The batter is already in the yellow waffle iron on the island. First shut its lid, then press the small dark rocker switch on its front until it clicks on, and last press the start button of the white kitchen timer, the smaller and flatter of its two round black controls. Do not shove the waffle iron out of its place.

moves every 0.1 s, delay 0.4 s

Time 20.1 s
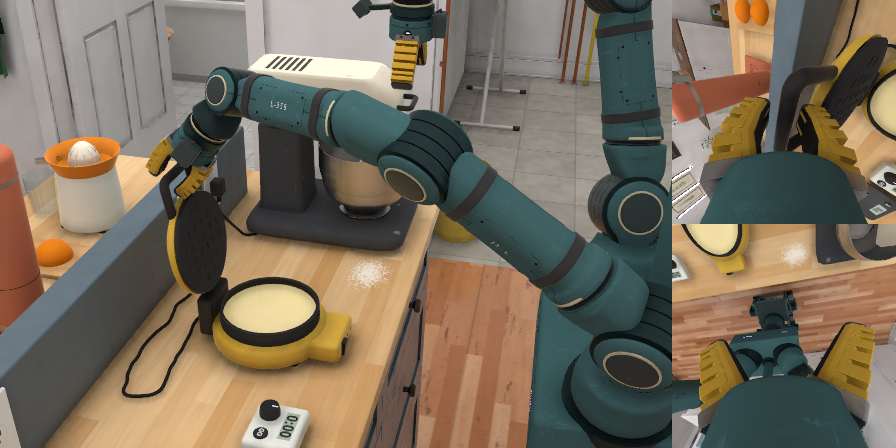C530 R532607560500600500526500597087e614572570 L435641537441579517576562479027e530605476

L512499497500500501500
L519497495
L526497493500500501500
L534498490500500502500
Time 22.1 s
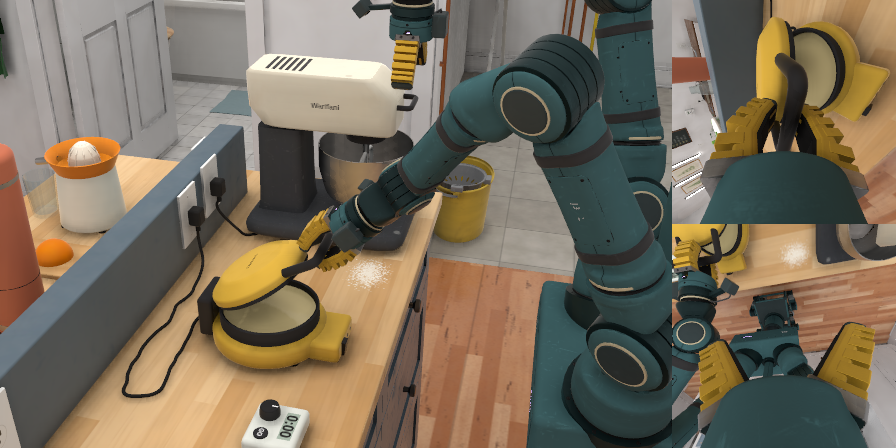C530 R532607560500600500526500597087e614572570 L495668521430568519566573482018e560576459

L505521499500500501500
L503516499
L502513499500500501500
L501509499
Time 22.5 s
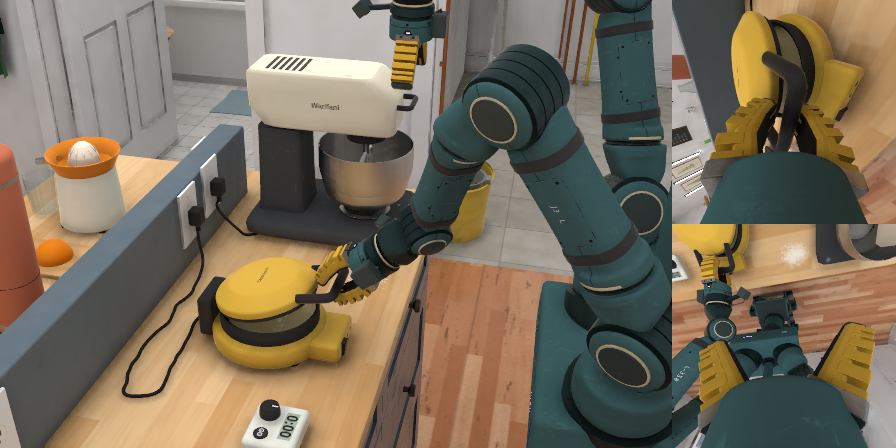C530 R532607560500600500526500597087e615572570 L501683520428566520564575483018e552581465

L501507500
L501504500
L501503500
L500502500
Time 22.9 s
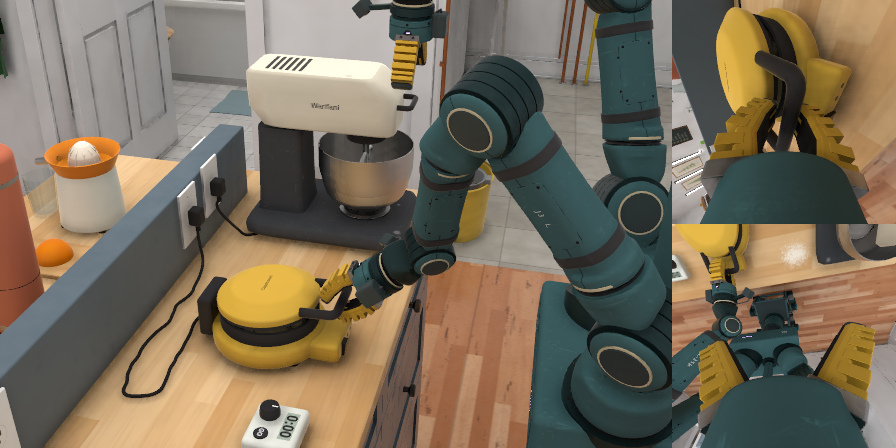C530 R532607560500600500526500597087e614572570 L502690519427565520563576483018e547585469

L500503500
L500503499
L500503499
L500501500500500501500
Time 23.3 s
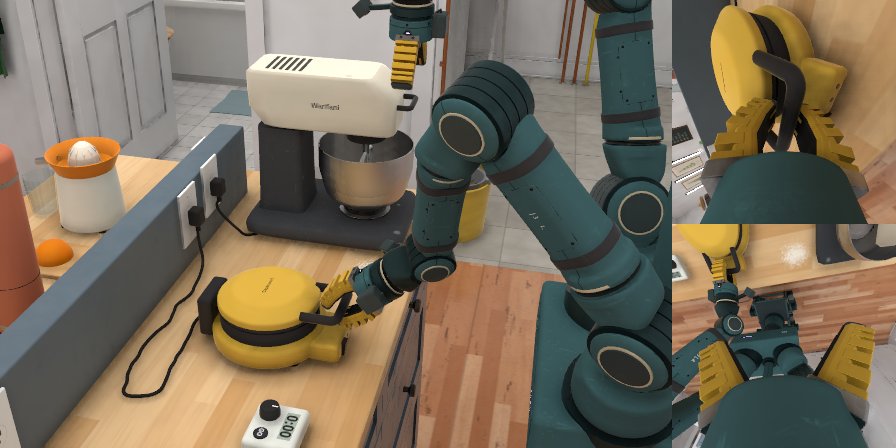C530 R532607560500600500526500597087e614572570 L502693519426565520562576483018e545587470

hold
hold
hold
L500500500500500500510
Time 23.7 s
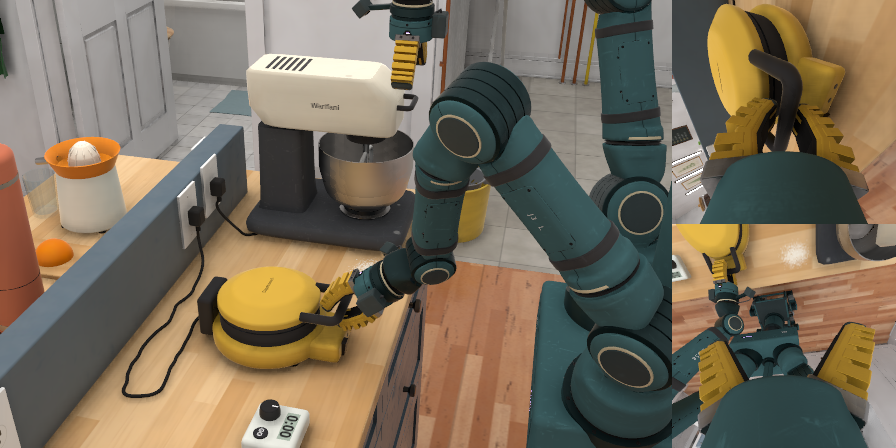C530 R532607560500600500526500597087e614572570 L502694519426565520563576483018e544588470

hold
hold
hold
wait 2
L503498499
